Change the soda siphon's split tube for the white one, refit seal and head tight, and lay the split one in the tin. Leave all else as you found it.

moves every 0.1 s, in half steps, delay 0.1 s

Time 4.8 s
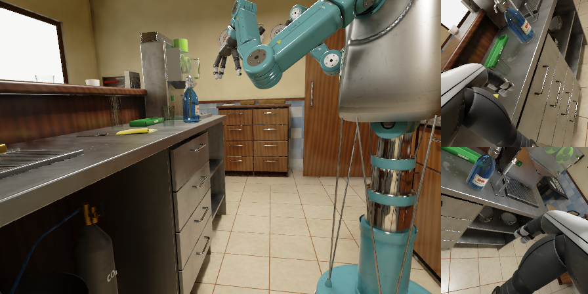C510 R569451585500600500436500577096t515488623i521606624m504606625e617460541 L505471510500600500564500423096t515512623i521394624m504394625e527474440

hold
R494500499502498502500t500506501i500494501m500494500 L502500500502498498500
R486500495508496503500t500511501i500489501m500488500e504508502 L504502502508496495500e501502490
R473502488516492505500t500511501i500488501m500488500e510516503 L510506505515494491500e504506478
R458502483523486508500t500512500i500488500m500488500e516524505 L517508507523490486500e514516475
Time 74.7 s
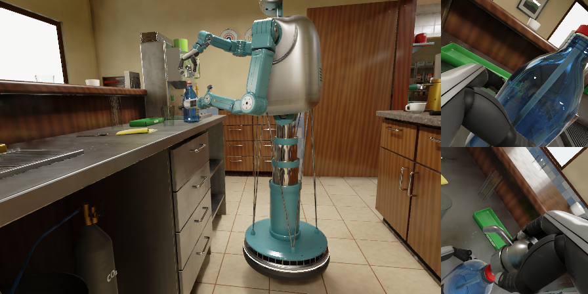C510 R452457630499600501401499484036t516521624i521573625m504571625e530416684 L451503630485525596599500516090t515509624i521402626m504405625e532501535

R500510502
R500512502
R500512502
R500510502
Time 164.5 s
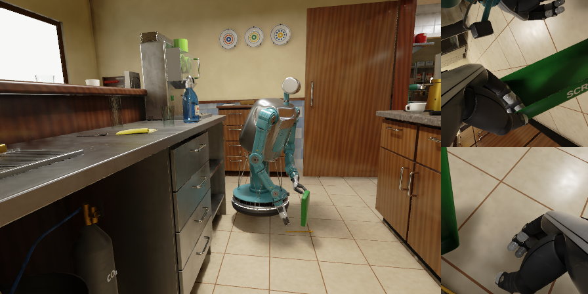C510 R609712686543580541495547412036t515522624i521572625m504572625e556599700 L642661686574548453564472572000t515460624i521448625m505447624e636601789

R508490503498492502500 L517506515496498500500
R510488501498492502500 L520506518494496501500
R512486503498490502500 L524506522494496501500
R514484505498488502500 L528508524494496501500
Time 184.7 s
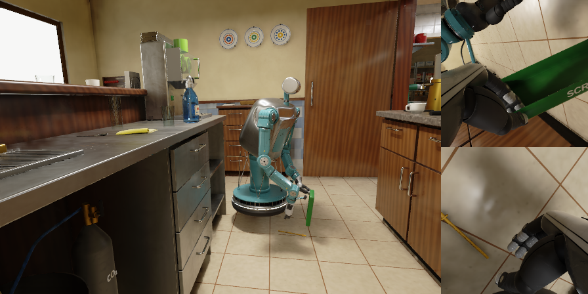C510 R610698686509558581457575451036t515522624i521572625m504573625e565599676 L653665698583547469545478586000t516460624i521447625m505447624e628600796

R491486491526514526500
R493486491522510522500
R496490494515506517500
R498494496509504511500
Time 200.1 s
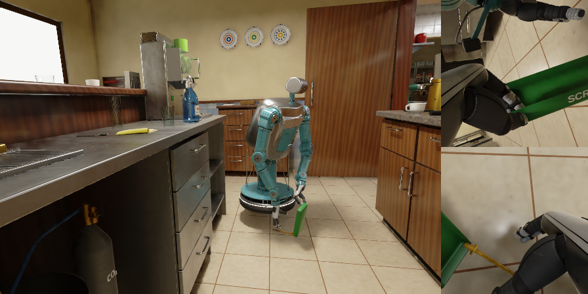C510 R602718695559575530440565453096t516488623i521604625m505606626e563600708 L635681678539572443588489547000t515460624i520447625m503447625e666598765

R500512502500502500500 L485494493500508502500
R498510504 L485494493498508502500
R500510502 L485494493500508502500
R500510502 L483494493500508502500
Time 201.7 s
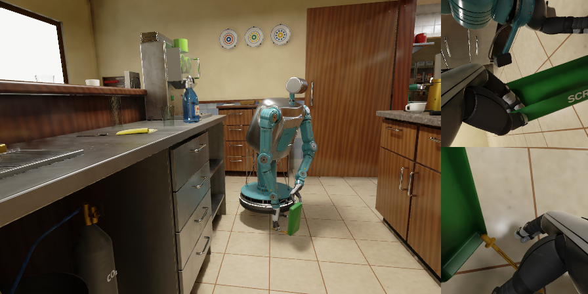C510 R602723696559576529439565455096t516488623i521604625m505606626e573601705 L626678675527573437595492531000t515460624i520447625m503447625e668594757

hold
hold
hold
R502500500
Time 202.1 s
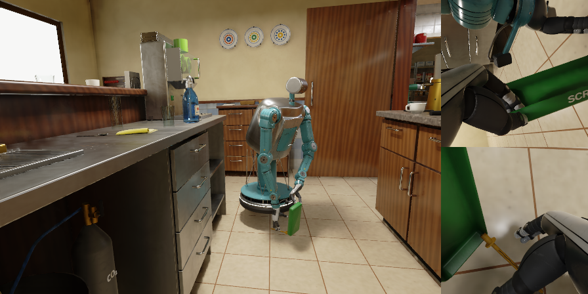C510 R602723696559576529439565455096t516488623i521604625m505606626e573601705 L626678675527573437595492531000t515460624i520447625m503447625e668594757

R504500502 L498498500500502500500
R506500505500498500500 L496496500
R509500507498496500500 L496494500500502500500
R513500507498496502500 L496494500
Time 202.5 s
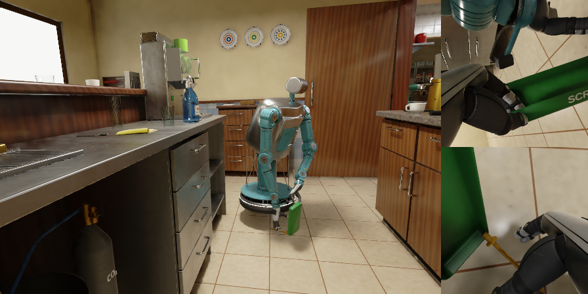C510 R603723697558576530439565454096t516488623i521604625m505606626e573601705 L625677675527573437595492530000t515460624i520447625m503447625e669594756

R513502509498496502500 L494494501500502500500
R513502509498496502500 L492492501
R513500509498496502500 L494492501500504500500
R513500509498496502500 L494494501
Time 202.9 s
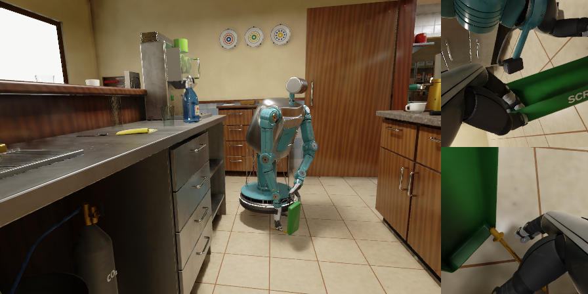C510 R606723699556577531440563451096t516488623i521604625m505606626e577601707 L624676675526573436595491529000t515460624i520447625m503447625e670593755

R513500509500496502500 L494494501500502502500
R513500509500496500500 L494492499500502502500
R511500507498496500500 L496494500e500502504
R508502503 L496496500500502500500e497504506
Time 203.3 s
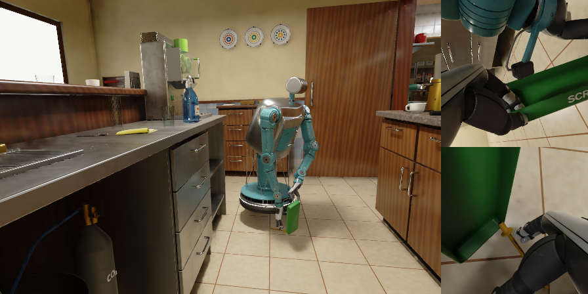C510 R608723701555577532441563449096t516488623i521604625m505606626e578601707 L623675675524573436596492527000t515460624i520447625m503447625e671593755

R506502501
L500498500
hold
hold
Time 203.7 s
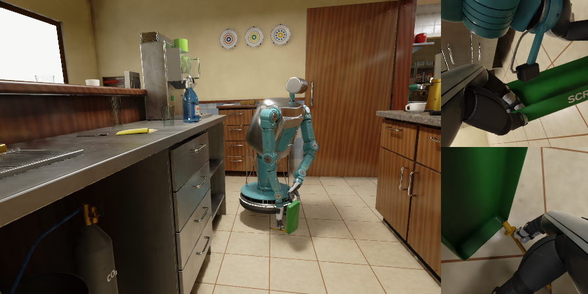C510 R609723701554578532441562448096t516488623i521604625m505606626e581601707 L622674675524573436596492527000t515460624i520447625m503447625e671594756

Lt498486494m501508495
hold
hold
hold
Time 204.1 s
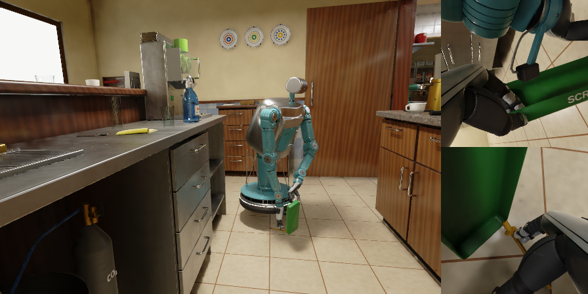C510 R609723701554578532441562448096t516488623i521604625m505606626e581601707 L622674675524573436596492527000t514460624i520447625m503448624e671594756

hold
hold
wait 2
L498500502
hold
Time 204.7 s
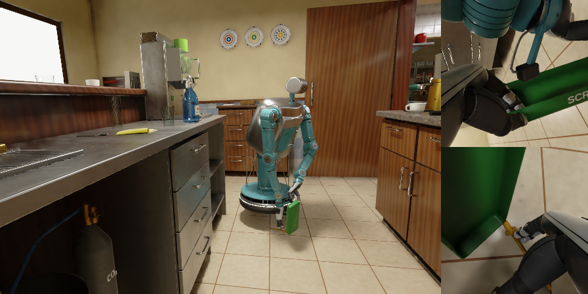C510 R609723701554578532441562448096t516488623i521604625m505606626e581601707 L622674675524573436596492527000t514460624i520447625m503448624e671594756

L498500504
L497500506
L497502506
L497502506
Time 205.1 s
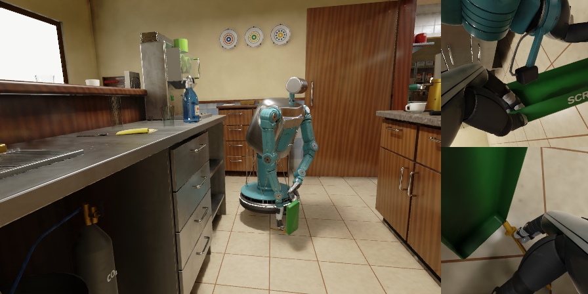C510 R609723701554578532441562448096t516488623i521604625m505606626e581601707 L622675676524573436596492527000t514460624i520447625m503448624e670594757

L497502506
L497500506
L498500504
L498500502
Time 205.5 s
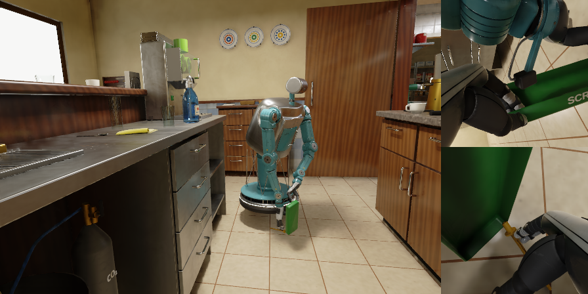C510 R609723701554578532441562449096t516488623i521604625m505606626e581601707 L621675677524573436596492527000t514460624i520447625m503448624e670595758

L498500502
hold
hold
Lt499486495i500510496
hold
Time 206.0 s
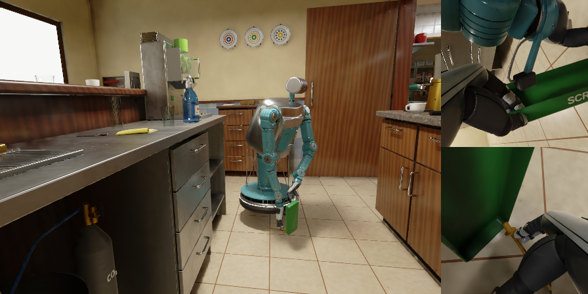C510 R609723701554578532441562449096t516488623i521604625m505606626e581601707 L621675677524573436596492527000t514460624i520447625m503448624e670595758

Rt500502501i500499501m500498500
hold
L498500502
R500498502i500501500 L498498504
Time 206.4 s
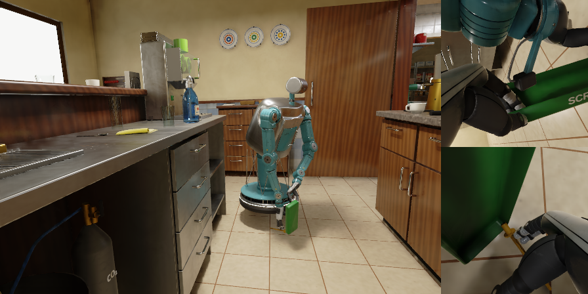C510 R609723701554578532441562449096t515490624i521603625m505604626e581601707 L621675677524573436596492527000t514461624i521447625m503448624e670595758

L498498504
L498498504
R500500500498500500500 L496498504
L497498506
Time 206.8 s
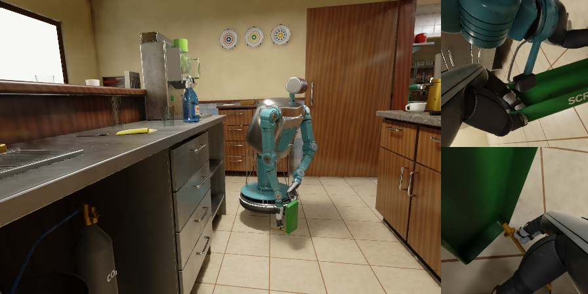C510 R609723701554578531441562448096t516490624i521604625m505604626e580601708 L621675678524573436596492527000t514461624i521447625m503448624e670595759

R500500502t499504501i500497501m500498500e492500499
R500500502500500498500t499507501i500492501m500492500e490500497 L498498504
R498500500i500489500m500489499e494500499 L498498504
Rt500504500i500497500m500496500e498500500
